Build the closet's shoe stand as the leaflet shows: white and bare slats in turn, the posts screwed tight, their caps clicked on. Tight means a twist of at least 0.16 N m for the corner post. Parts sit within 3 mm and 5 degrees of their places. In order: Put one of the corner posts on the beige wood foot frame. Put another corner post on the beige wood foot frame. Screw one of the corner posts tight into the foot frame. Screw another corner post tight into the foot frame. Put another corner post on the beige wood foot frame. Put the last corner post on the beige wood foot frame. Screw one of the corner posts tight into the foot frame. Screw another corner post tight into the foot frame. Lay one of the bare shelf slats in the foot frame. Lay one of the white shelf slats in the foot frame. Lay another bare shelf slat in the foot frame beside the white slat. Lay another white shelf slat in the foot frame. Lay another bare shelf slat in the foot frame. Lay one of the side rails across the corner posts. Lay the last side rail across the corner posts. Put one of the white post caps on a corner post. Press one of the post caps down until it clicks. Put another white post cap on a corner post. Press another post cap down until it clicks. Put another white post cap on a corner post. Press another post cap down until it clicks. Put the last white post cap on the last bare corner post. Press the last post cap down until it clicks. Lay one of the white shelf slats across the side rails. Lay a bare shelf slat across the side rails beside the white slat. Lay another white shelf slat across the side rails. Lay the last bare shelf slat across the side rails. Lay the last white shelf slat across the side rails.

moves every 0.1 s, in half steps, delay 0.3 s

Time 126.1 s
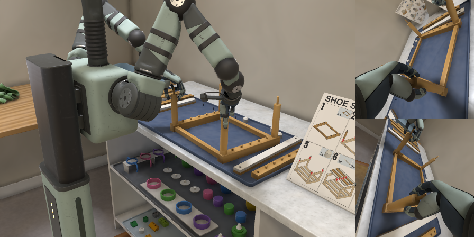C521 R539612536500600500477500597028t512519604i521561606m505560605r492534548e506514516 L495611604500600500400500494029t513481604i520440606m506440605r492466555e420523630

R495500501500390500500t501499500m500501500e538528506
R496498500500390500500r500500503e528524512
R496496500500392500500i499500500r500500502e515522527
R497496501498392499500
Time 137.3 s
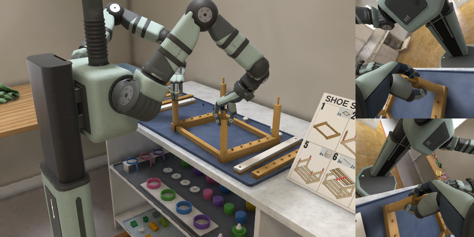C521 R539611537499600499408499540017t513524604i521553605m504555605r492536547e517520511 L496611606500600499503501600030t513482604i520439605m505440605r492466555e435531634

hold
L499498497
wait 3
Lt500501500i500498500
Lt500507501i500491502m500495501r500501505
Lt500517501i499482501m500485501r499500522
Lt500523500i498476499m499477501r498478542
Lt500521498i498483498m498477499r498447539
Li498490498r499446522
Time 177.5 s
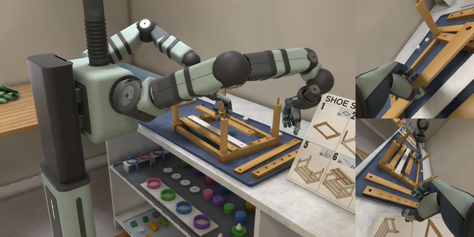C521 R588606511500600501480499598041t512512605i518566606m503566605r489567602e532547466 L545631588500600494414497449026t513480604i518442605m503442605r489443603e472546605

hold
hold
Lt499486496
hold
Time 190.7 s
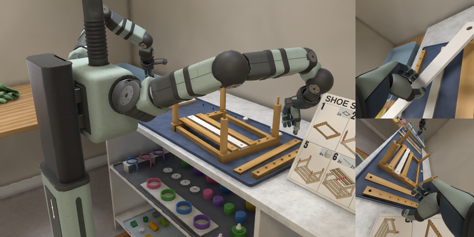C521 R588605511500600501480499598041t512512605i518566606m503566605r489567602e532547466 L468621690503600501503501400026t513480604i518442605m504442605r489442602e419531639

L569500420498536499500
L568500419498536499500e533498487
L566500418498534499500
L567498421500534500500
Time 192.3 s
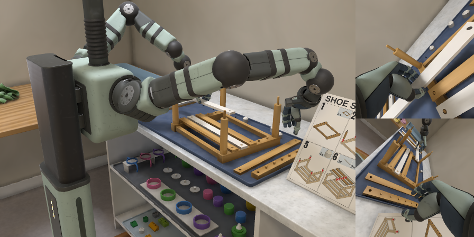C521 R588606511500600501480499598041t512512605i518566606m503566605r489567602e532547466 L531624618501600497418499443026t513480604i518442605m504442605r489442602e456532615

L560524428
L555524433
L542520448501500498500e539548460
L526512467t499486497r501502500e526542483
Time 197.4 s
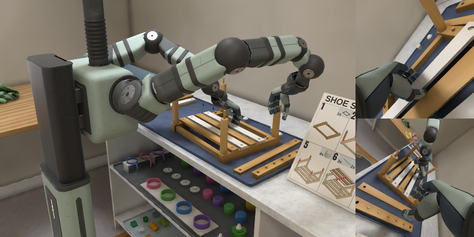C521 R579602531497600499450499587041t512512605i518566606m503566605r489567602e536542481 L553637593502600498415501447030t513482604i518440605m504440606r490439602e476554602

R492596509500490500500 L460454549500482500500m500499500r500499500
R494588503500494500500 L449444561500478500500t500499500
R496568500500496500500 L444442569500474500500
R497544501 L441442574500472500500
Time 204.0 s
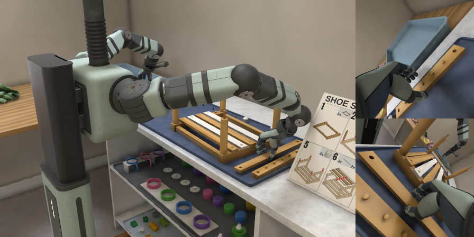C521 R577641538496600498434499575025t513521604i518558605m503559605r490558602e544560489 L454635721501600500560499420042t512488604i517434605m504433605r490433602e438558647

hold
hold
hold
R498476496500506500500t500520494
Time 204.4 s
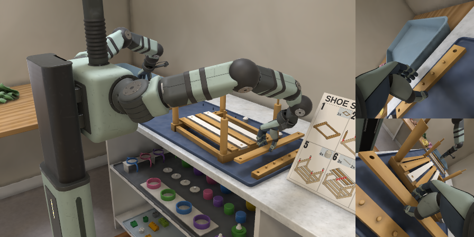C521 R577636538496600498434499575025t514521604i518558605m503559605r490558602e543557488 L454635721501600500560499420042t512488604i517434605m504433605r490433602e438558647

R500450493500512500500
R502422489500518500500
R505404487500522500500
R506394485500524500500
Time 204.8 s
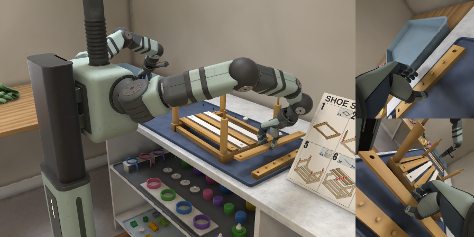C521 R577631538496600498438499578025t513521604i518558605m503559605r490558602e542555486 L454635721501600500560499420042t512488604i517434605m504433605r490433602e438558647

R505392487500526500500
R504392493500528500500
R500394500500530500500
R491408516500534500500e484480488
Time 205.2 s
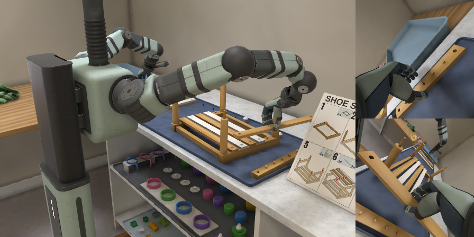C521 R578609535495600499453499588025t513521604i518558605m503559605r490558602e537545480 L454635721501600500560499420042t512488604i517434605m504433605r490433602e438558647

R483426534500536500500
R475450551500536500500
R469468565498536499500
R465484577498538499500
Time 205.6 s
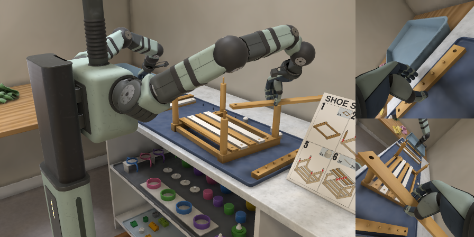C521 R577587540495600500480499598025t513521604i518558605m503559605r490558602e532540475 L454635721501600500560499420042t512488604i517434605m504433605r490433602e438558647

R461492584501538498500
R460496585503538499500
R460498585500538500500
R459498587500538500500
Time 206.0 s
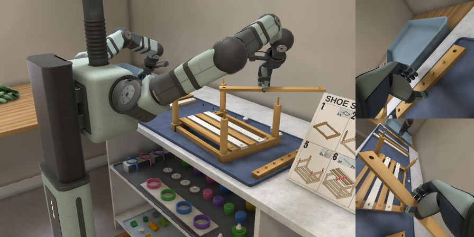C521 R570584555496600501505499600025t513521604i518558605m503559605r490558602e532541475 L454635721501600500560499420042t512488604i517434605m504433605r490433602e438558647

R459498587501538498500
R460498585501538498500
R461500584501538498500t499520494m501495499r500495498e497478581
R463508580501538498500
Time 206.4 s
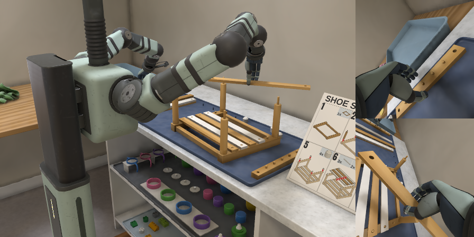C521 R561584576497600502537499593025t513521604i518558605m503559605r490558602e533537484 L454635721501600500560499420042t512488604i517434605m504433605r490433602e438558647

R465522577500538500500
R471540566500538500500
R480560555501536498500t500521493i500490497r500497499
R489584535501532498500
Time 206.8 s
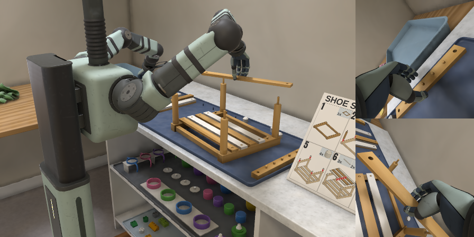C521 R554587592498600503559499581025t513521604i518558605m504558605r489558602e531532503 L454635721501600500560499420042t512488604i517434605m504433605r490433602e438558647

R499600518501528498500
R504606505500526500500e517550551
R508606502502522501500
R517600507501514498500
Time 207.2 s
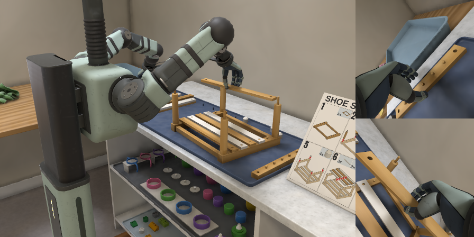C521 R551607602500600503578498562025t512521604i518558605m504559605r489559602e530536519 L454635721501600500560499420042t512488604i517434605m504433605r490433602e438558647

R524590511501508498500
R524566511
R518542508
R508518502
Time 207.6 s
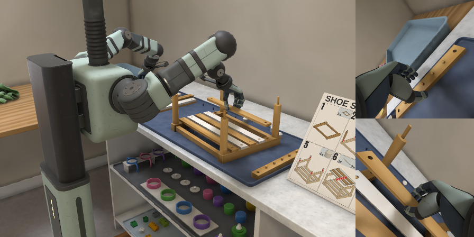C521 R555629604500600504584498554025t512521604i518558605m504559605r489559602e534548528 L454635721501600500560499420042t512488604i517434605m504433605r490433602e438558647

hold
hold
hold
hold
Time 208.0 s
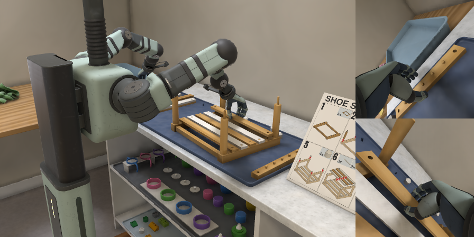C521 R557633606500600504584498554025t512521604i518558605m504559605r489559602e534551530 L454635721501600500560499420042t512488604i517434605m504433605r490433602e438558647

L499498497
hold
R499498497
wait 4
R500498496
hold
R500498496
hold
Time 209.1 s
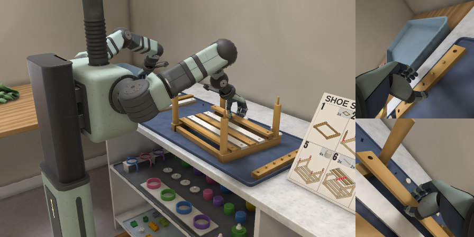C521 R557633606500600504584498554025t512521604i518558605m504559605r489559602e534551530 L454635721501600500560499420042t512488604i517434605m504433605r490433602e438558647

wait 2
R499504497498502499500
R500508496t501520494i499490498m500495498
R499508495497502501500
R500506496
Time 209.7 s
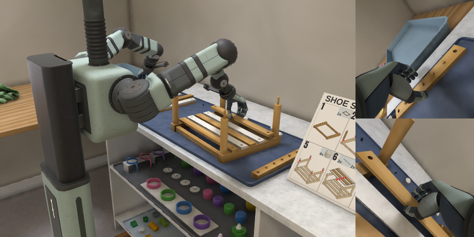C521 R557633605500600504584498554025t512521604i518558605m504559605r489559602e534552530 L454635721501600500560499420042t512488604i517434605m504433605r490433602e438558647

hold
R499504497
R498506496
R498506496
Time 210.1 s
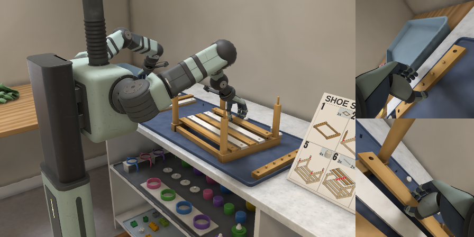C521 R557635605500600503585499553025t513521604i517559605m504559605r489559602e534552531 L454635721501600500560499420042t512488604i517434605m504433605r490433602e438558647

R499508497
R499498497
hold
hold
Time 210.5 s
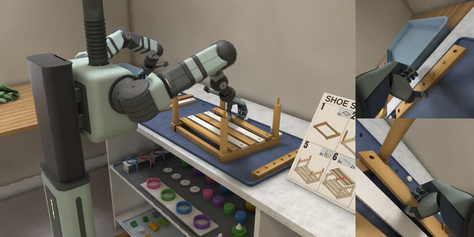C521 R557635605500600503585499553025t513521604i517559605m504559605r489559602e534553531 L454635721501600500560499420042t512488604i517434605m504433605r490433602e438558647

hold
hold
hold
R499496497
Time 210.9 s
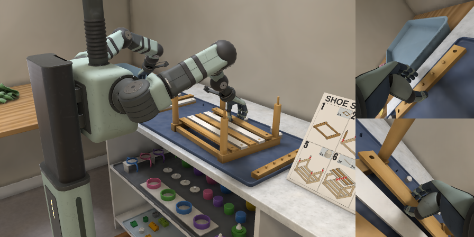C521 R557635605500600503585499553025t513521604i517559605m504559605r489559602e534553531 L454635721501600500560499420042t512488604i517434605m504433605r490433602e438558647

R498494496
hold
hold
hold
hold
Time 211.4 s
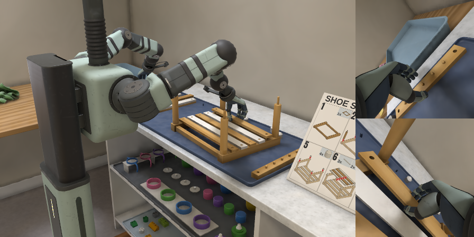C521 R557635605500600503585499553025t513521604i517559605m504559605r489559602e534552531 L454635721501600500560499420042t512488604i517434605m504433605r490433602e438558647

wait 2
R499496497
R500496496501498498500
R500496496503494499500
hold
R501500498502498501500
R498502499
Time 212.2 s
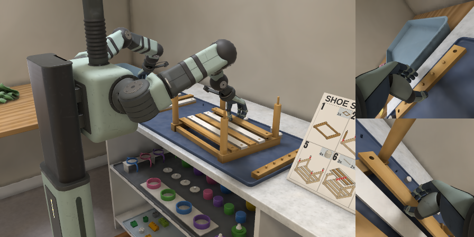C521 R557634605500600503584498555025t513521604i517559605m504559605r489559602e535552530 L454635721501600500560499420042t512488604i517434605m504433605r490433602e438558647

R499504497
R499506497
R499508497
R499508497
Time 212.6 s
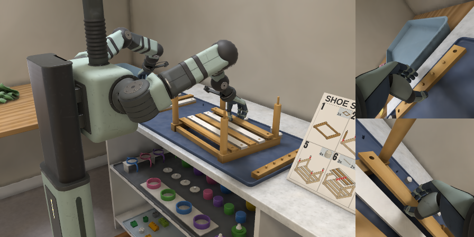C521 R557635605499600504583498555025t513521604i517559605m504559605r489559602e535552529 L454635721501600500560499420042t512488604i517434605m504433605r490433602e438558647

R499508497
R499504497
hold
hold
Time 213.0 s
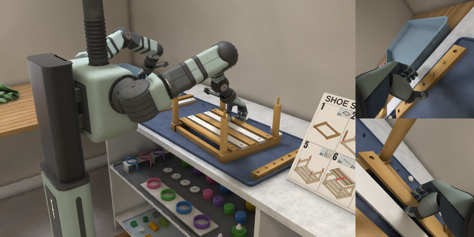C521 R557637605499600504583498555025t513521604i517559605m504559605r489559602e535554530 L454635721501600500560499420042t512488604i517434605m504433605r490433602e438558647

Lt504498500i500496500
Lt524487499i501483499m500491501r499496500
Lt541467489i503466492m500473501r499483500
Lt540451474i504456480m500449488r497465494
Lt517443463i504465479m500454484r496454482
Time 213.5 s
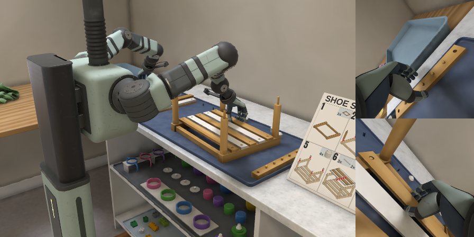C521 R557637605499600504583498555025t513521604i517559605m504559605r489559602e535554530 L454635721501600500560499420043t520485605i518428605m504431606r490432603e438558647

Rt499519494i501489497m500494497r501496499 Lt494454467m500473485r497470485
Lt487473481i501492492m500491492r499486489
Lt491490493i501499498m500499498r500497497
Lt496502504i501506506m500521512r501507505
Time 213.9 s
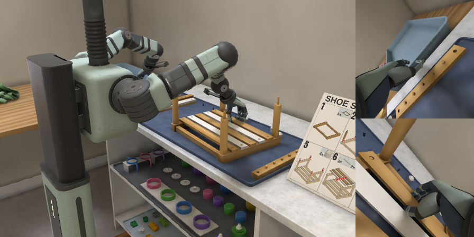C521 R557637605499600504583498555025t513521604i518559605m504559604r489559602e535554530 L454635721501600500560499420032t558425570i522382585m503378593r486386590e438558647

Lt493510511i502516514m501566510r502540516
Lt487515514i502521516m501585477r505577496
Lt482516513m501562450r505573458
Lt484509505i500509505r503542451
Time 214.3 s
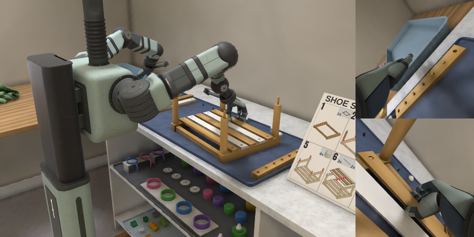C521 R557637605499600504583498555025t513521604i519558605m503559604r490558602e535554530 L454635721501600500560499420001t545421572i524391592m504424605r487410601e438558647

Lt491506502i499507503
Lt497501499m500499494
Lt500502500r500499495
L498500487
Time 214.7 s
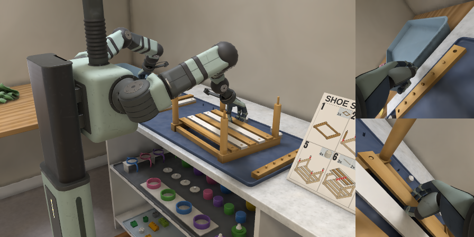C521 R557637605499600504583498555025t513521604i519558605m503559604r490558602e535554530 L454635721501600500560499420000t527433580i524405601m505467555r492470553e438558647

L499506469499500502500
L500512463
L500520468501500503500
L499526478
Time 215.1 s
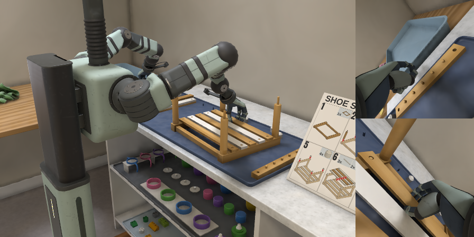C521 R557637605499600504583498555025t513521604i519558605m503559604r490558602e535554530 L454636718500600500560499420000t528434580i524407602m505466554r492469550e437556647

L500526488
L500522496
L499516497
L500508496
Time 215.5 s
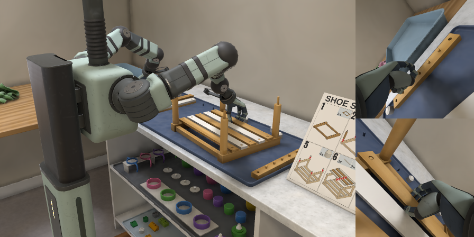C521 R557637605499600504583498555025t513521604i519558605m503559604r490558602e535554530 L454642714499600500561500420000t528434580i524407602m505466554r492469550e437557648

L500502496
L501498494
L504498489
L509498484
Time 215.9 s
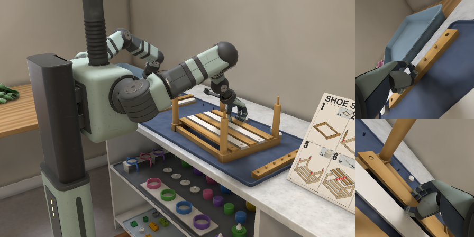C521 R557637605499600504583498555025t513521604i519558605m503559604r490558602e535554530 L454644714499600500561500420000t528434580i524407602m505466554r492469550e438559648

L510496483
L510496483i501502501
L507498483
L505498487
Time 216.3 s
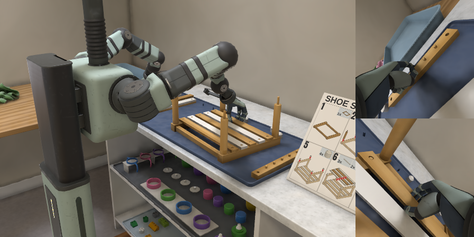C521 R557637605499600504583498555025t513521604i519558605m503559604r490558602e535554530 L456644712499600500560500420000t528434580i524407601m505466554r492469550e439558647

Rt500520494i499490498m500495499r500496498 L502498492
L500490496
L499474497i499502501
L496462507
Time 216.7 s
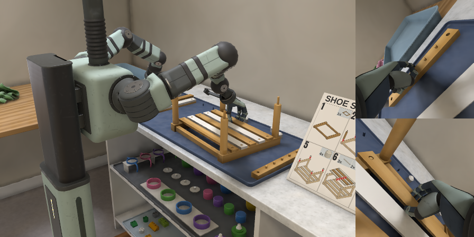C521 R557637605499600504583498555025t513521604i518559605m503559604r489558601e535554530 L458644710499600500561500420000t528434580i525407602m505466554r492469550e439557647

L491456523i499500500
L489466531501500498500i500499499
L491480527
L493490519501500498500
